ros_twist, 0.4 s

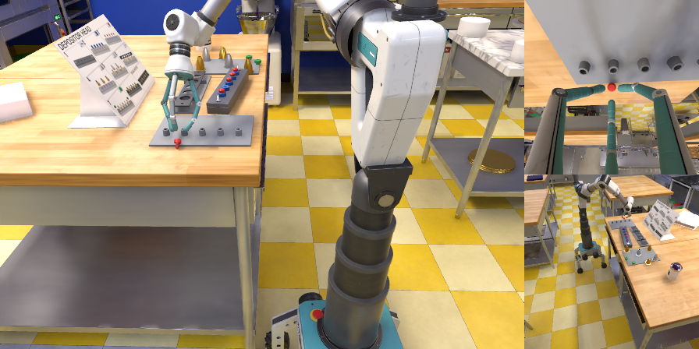R 492 -307 953, 7 54 -84, -80 53 28, 29, tips 0 -21 199, 18 10 200, -18 10 199. Base. Camera 280 666 1438, -2 -83 -56, -100 4 -2

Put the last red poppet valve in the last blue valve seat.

twist: {linear: {x: 0.002, y: 0.032, z: -0.047}, angular: {x: 0.00, y: 0.00, z: -0.02}}
gripper: {position: 0.029}
thumb: {thumb_x: 0.000, thumb_y: 0.000, thumb_z: 0.000}
index: {index_x: 0.000, index_y: 0.000, index_z: 0.000}
middle: {middle_x: 0.000, middle_y: 0.000, middle_z: 0.000}
cmd_vel: {linear: {x: 0.000, y: 0.000}, angular: {z: 0.000}}
